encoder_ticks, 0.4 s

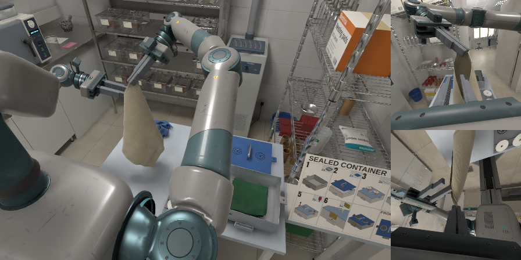R joints 105 1 -101 48 -17 101 84, 568 116 503, -70 42 -57, -52 -86 0, 2. L joints 55 59 -48 110 129 -47 128, 594 153 426, 18 -95 -24, -98 -19 0, 28. Torso joints 864. Base. Camera -52 -285 912, 71 19 -68, 27 -96 2
3242,2062,895,2598,1852,3202,3000,2,2671,2719,1504,3300,3517,1517,3506,28,864,0,0,2048

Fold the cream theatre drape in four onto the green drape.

3242,2061,895,2597,1853,3203,3000,3,2691,2669,1467,3300,3463,1549,3543,28,864,0,0,2048
